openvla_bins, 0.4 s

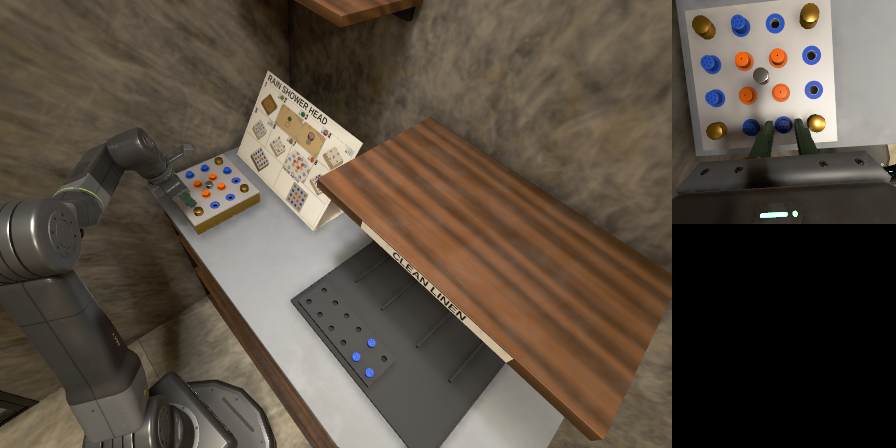R -418 -72 928, 13 43 89, 67 63 -40, 30. Base. Camera 803, 10 -60 -79

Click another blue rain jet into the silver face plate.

149 135 109 126 126 129 68 128 128 128
